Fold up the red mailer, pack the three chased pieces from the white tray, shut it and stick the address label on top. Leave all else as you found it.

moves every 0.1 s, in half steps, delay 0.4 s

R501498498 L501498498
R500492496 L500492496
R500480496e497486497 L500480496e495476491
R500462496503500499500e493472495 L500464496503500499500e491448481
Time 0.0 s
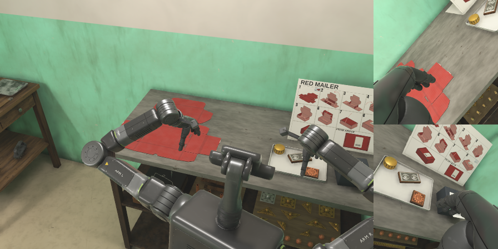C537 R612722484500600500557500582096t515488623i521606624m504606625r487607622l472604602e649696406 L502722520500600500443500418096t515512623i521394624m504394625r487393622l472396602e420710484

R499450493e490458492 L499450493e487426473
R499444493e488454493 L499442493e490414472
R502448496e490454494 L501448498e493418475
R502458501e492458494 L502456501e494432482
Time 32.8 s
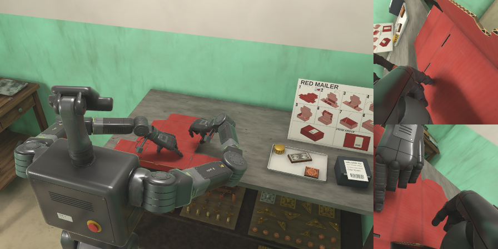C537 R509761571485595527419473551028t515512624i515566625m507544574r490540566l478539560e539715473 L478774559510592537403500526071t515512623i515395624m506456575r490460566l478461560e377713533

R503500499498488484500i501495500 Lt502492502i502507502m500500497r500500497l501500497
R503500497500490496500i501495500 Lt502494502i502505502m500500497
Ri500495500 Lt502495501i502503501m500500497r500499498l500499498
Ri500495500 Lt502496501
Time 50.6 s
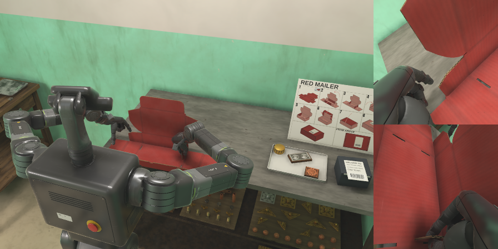C537 R492769554510599512429499571000t509531622i519539621m507545563r490543556l478542550e545713466 L418764581517598489445500417072t515513623i516395624m506456574r491459566l478461559e333702523

L538498460500470500500
L549498466500470500500
L555498473500472500500e545518523
L556500475500480500500e550514525
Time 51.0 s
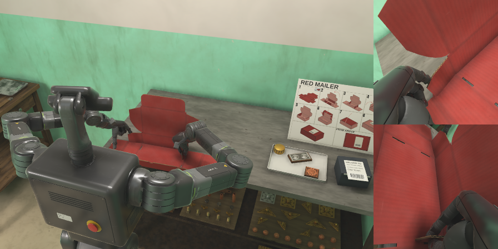C537 R492769554507599508429499570000t509531622i519539621m507545563r490543556l478542550e544714467 L421764572517598489448500415072t515513623i515394624m506456574r491459566l478461559e331702521

L556500480500488500500
L560500481
R499518497 L565498479i504502501
L570498477
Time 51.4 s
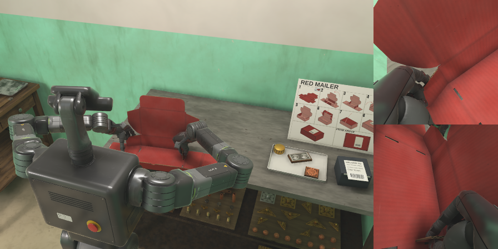C537 R492769554506600508429499570000t508531622i519538621m507545563r490543556l478542550e545714467 L430764564520598494468500405073t515513623i515394623m506456574r491459566l478461559e337706524

L566498477i507503502
L529484486i508505502
L489468495i509508504e477474499
L461460506i510509504e454464492
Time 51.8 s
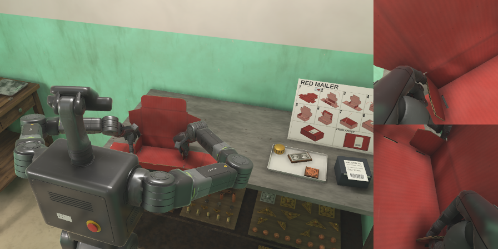C537 R493769554506600508429499571000t508530622i519538621m507545563r490543556l478542550e545714466 L440764561521598496476501403073t515513623i510392622m506456574r491459566l478461559e346709528

L447462508i508508503
L436474493i504507502
L433486474i499498500
L434496466i496493498
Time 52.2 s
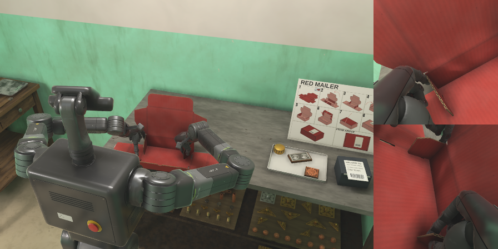C537 R494769554506599509430498571000t507529622i519539621m507545563r490543556l479542550e545714466 L444761560520598496476500403072t515513623i512395623m506456574r491459566l478461559e349709529

L438508468i495492498
L455534477
L476554490
L498540514
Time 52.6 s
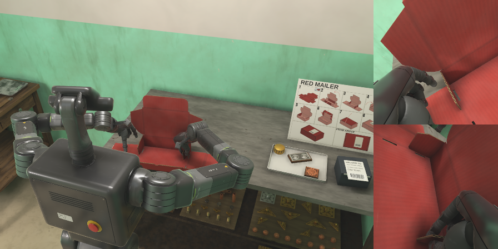C537 R493769554506599508429498571000t507530622i519538621m507545563r490543556l478542550e545714466 L431755558520598495473501404068t515513623i520402626m506456574r491459566l478461559e336704524

L514514538e522500515
L521500548
L522498546
L532500533
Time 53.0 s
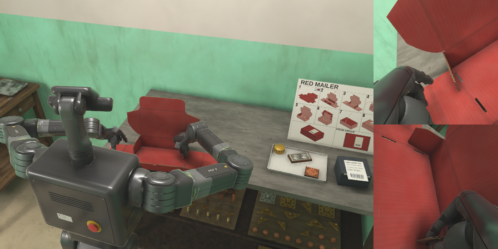C537 R493769554506600508429499571000t507531622i519537620m507545562r490543556l478542550e545714466 L422760553520598495473501404072t515513623i515394624m506456574r491459566l478461559e327705518

Ri505477483 L543500518
L547498502
L549498492
L549500486
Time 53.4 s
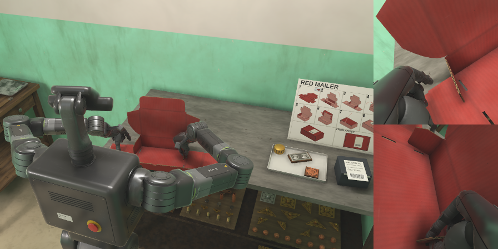C537 R493769554506600508429499571000t507531622i519537620m507545562r490543556l478542550e545714466 L424764561520598495473500404072t515513623i515394624m506456574r491459566l478461559e332706521

L550498484e544504520
L553498481
L560498475i506501501
L561498467i507502502
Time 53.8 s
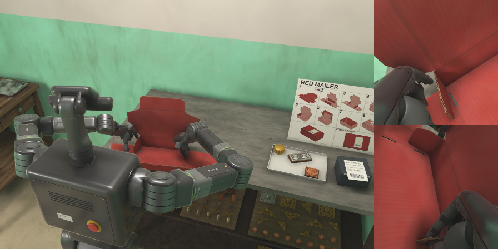C537 R493769554506600508429499571000t507531622i519537620m507545562r490543556l478542550e545714466 L435764563520598495473500404072t515513623i515395624m506456574r491459566l478461559e341708526

L556494465i508503502
L536478471i509506503
L510460487i510506503
L493452495i510506503
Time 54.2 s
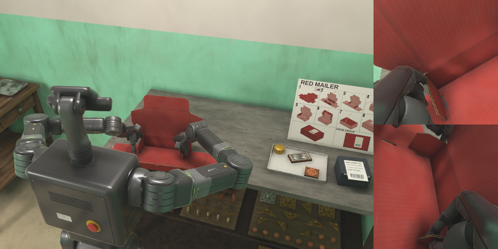C537 R493769554506600508430499571000t507529622i519538621m507545563r490543556l478542550e545714466 L443764561520598496477501403073t515513623i510392622m506456574r491459566l478461559e349710529

L483448504i511504503
L475448507i511504502e469464496
L475450509i509502501
L485470505i506499500
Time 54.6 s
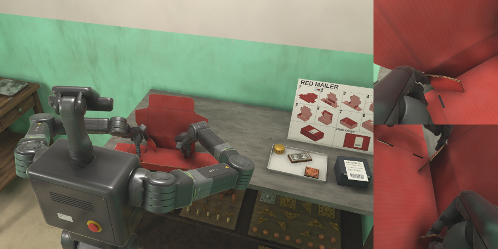C537 R494769554506599509430498572000t506528622i519538621m507545563r490543556l479542549e545714465 L447761557519598495477500403072t515513623i510394622m506456574r491459566l478461559e352710530

L491492501i496496499
Li493496499
L500498500
hold
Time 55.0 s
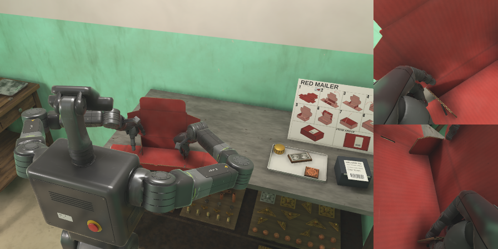C537 R493769554506600508429498571000t506530622i519536620m507545563r490543556l478542550e545714466 L442751558520598495474500403070t515513623i521399625m506456574r491459566l478461559e347703529

Li498499499
L497498501
hold
Li500497499
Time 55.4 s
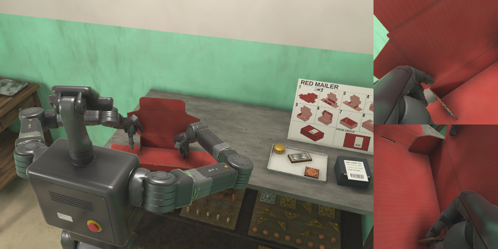C537 R493769554506600508429499571000t506530622i519536620m507545563r490543556l478542550e545714467 L441750558520598495473500404072t515513623i516395624m506456574r491459566l478461559e345703529

hold
hold
L501498503504516506500t500494502i500507501
L503498503511532511500t500489501i500512501
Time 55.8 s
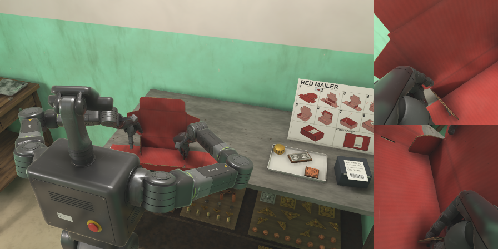C537 R493769554506600508429499571000t506530622i519536620m507545563r490543556l478542550e545714467 L441750559520598495473501404070t515513623i515398625m506456574r491459566l478461559e345703529

L503498503514538512500t500489501i500512500
L503498503515540511500t500488500i500506499
L503496503513540510500t500489500i500507499
L503496503513538512500t500488500i500511500
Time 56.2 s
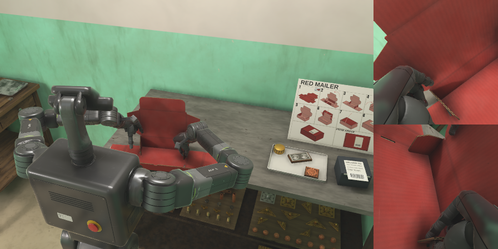C537 R493769554506600508429499571000t506530622i519536620m507545563r490543556l478542550e545714467 L441750559517598496465502406066t515510624i515401626m506456574r491459566l478461559e345702529

L504496502513538512500t500488500i500512500
L504498500513540512500t500489500i500512500e501484503
L504498502513540510500t500490500i500512500
L503498503513538510500t500491500i500511500
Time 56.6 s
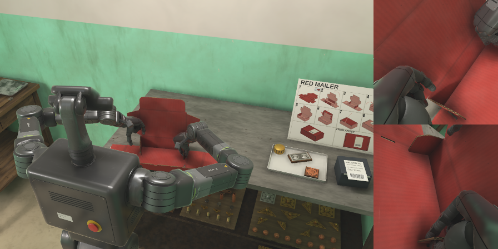C537 R493769554506600508429499571000t506530622i519536620m507545563r490543556l478542550e545714467 L441750560508600503439507421045t515495624i515413625m506456574r491459566l478461559e344700529

L503498503513538510500t500491500i500505500
L504498502514540512500t500501500
L504496502514538512500t501491498i502511497m500500499r500500499l501500499
L504498502513538512500t500499500i500502500m499500500r499500500l501500500e505480504
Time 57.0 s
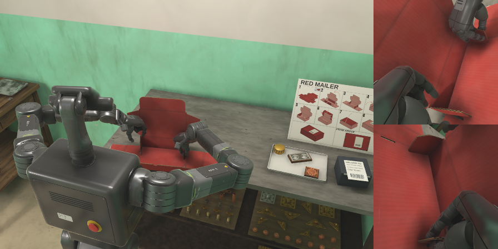C537 R493769554506600508429499571000t506530622i519536620m507545563r490543556l478542550e545714467 L442750561502599511418508443024t515482625i515428625m506456574r491459566l478461559e344697529

L502498501513538512500t500495499i500504499
L501498503513536510500t501486497i501511497m500500498r500500498l500500498
L502504501508524506500t500499500i500499500m501500500r500500501l500500501
Rt514532487i505479484 L500510500t501493499i501506499m500500499r500500499l500500499
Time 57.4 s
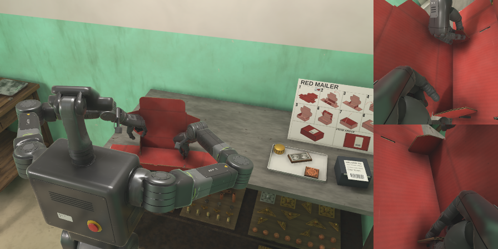C537 R493769554506600508429499571000t506530622i519536620m507545563r490543556l478542550e545714467 L443749562498598522405504470013t515475624i516437624m506456574r491459565l479461559e344695530

L498514499t499507502i498491503m500500502r500500502l500500501
L498514499r500500501
L500522500i499493501m500500501
L500532500
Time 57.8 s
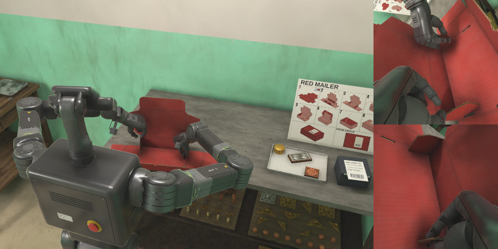C537 R493769554506600508429499571000t506530622i519536620m507545563r490543556l478542550e545714467 L443750562497595530400500491004t516467623i516441623m506457573r490460565l479461559e345692531

L500538500i500499500
L500538500
L500536500
L501534498
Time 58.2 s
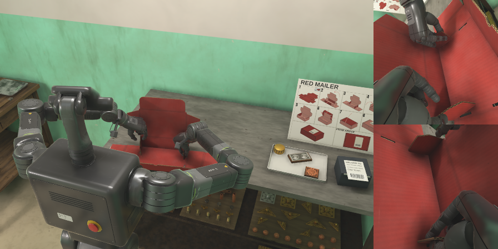C537 R493769554506600508429499571000t506530622i519536620m507545563r490543556l478542550e545714467 L443754562497596530400500491012t515472624i515435625m506456575r490460566l479461559e346694531

L499520497
L498506499
hold
hold
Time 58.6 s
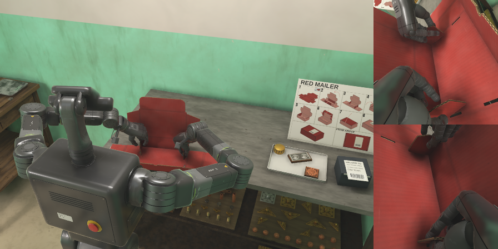C537 R493769554506600508429499571000t506530622i519536620m507545563r490543556l478542550e545714467 L443763562497596529400500491013t515473624i515434626m506456574r490460566l479461559e346698530

Lt500494500i500505500
L500498500500498500500
Li500506500
Lt500495500i501506500
Lt500496500i501506500
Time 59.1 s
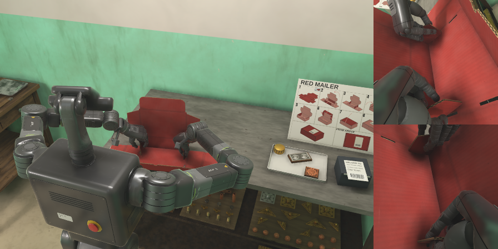C537 R493769554506600508429499571000t506530622i519536620m507545563r490543556l478542550e545714467 L443764562497596530400500491013t515473624i515434626m506456574r490460566l479461559e347700530

Lt500496500i501506500
Lt500495500i501506500
Lt500495500i501506500
R497510497 Lt500495500i500504499
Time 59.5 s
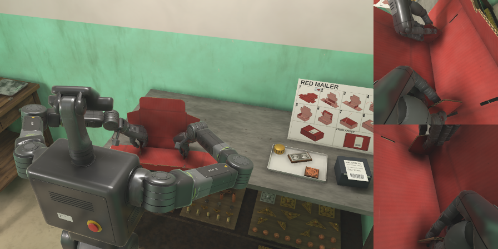C537 R493769554506600508429499571000t506530622i519536620m507545563r490543556l478542550e545714467 L443764562497596530400500490002t515466624i516441626m506457574r490460566l479461559e347700530

R497508497 Lt501493497i501509497
R497504497 Lt502479491i504523490m500500497r500500497l500500498
R497502497 L502500501500498500500t504466482i507535480l501500497
R497502497498502499500 L508498506500496500500t505463479i508537477m500500497r500500497
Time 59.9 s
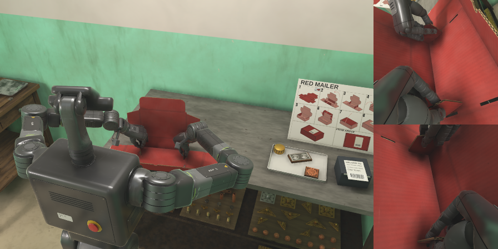C537 R493769554506600508429499571000t506530622i519536620m507545563r490543556l478542550e545714467 L443764562497596530400500490000t515462625i517447626m506457574r490460566l479461559e347700530

R494500498502504496500 L518498509500494500500t505462478m500500497r500500497l501499498e522496509
R493500497504504495500 L523498512500492500500m500500497r500500497l501499498
R492500499506504496500 L524498510500492500500t505463479m500500497l500500498
R494502500506504496500 L523500512500492500500m500500497r500500497l500500498
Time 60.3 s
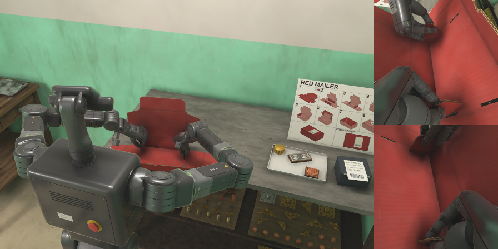C537 R493769554506600507429500571000t506530622i519536620m507545563r490543556l478542550e545714467 L444764563497596529401500489000t515461624i517449625m506456572r490460564l479461557e347700530

R492502499505504493500i505480485 L524500510500494500500
R494502498505504493500 L527500509500494500500t503463479m500500497r500499497l500499498
R494502500504502495500e499496502 L527502507498494499500
R494504498503502497500 L520508504494494500500m500500497
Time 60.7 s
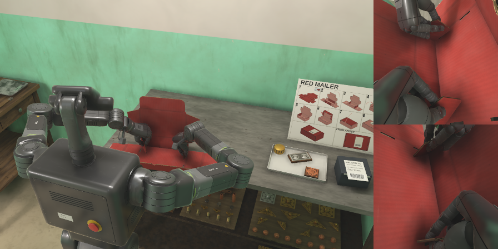C537 R492769554510599510432500573000t507530622i519536620m507545563r490543556l478542550e545713466 L447764565495596529401500484000t517460624i517449625m506456569r490460561l479460555e352700532

L510516497488498497500m500499498r499499499l500499499
R494504498 L504524495486500497500
L502530494484500498500
L502530494t504463479i508537476m500499499r500498499l499499500
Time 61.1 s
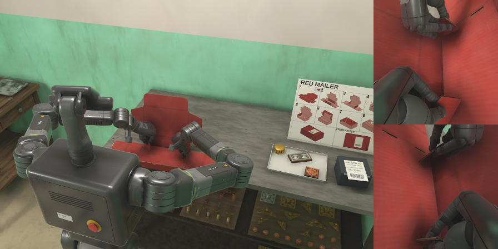C537 R492769554515598513435500576000t507529622i519536620m507545563r490543556l478542550e545713467 L452764569493596529403500477000t517460624i517449625m506456565r490459557l479459552e357701533

hold
hold
R488504502501500498500 L501530492495500502500
R481502505503502497500 L502528490498500504500
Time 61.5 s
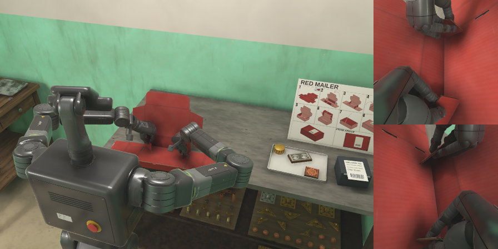C537 R492769554516598514435500576000t507529622i519536620m507545563r490543556l478542550e545713467 L453764569496597523403501476000t517461624i517449625m506455563r490459556l479459550e358701534

R478502506504504495500 L502526490500502504500
R475500507505504493500 L504524491500502504500
R475500507507502494500 L504522491502502505500
R478498506506502496500 L503522493503504503500
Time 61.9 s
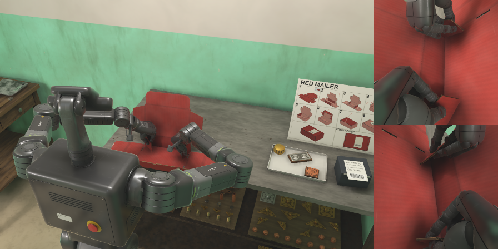C537 R492769554517597514436500577000t507529622i519537620m507545563r490543556l478542550e545713467 L453764569495597525403502475000t517460624i517449625m506455562r490457556l478458549e358701533

R481498503 L505520493
R487498501 L505520493497502503500
hold
hold
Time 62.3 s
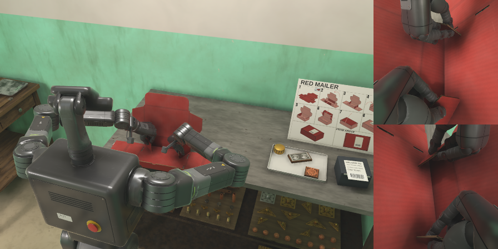C537 R489769556523596517439500579000t508527623i519538620m507545563r490543556l478542550e542714469 L453765569494595530403501475000t517460624i517449625m506455562r490457556l478458549e358702533

Rt508529490i504483489
R491496501t503510498i501494497
Rt500499500i500501500
R492494499t500499500
R496478498500500500500t501499499i500501500
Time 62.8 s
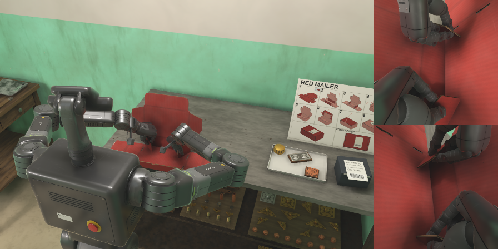C537 R488769556523596518440500580000t509527623i519538621m507545563r490543556l478542550e542715470 L453765569493595531403502475000t517460624i517449625m506455562r490457556l478458549e358702533

R503458499t501499500i500501501
R505448498t502497500i499508502m500499502r500499501l500499501
R503448497t504493501i497523503m500499506r500500503l500499503
R503450497t506489500i497523502m500498507r500498506l500498506
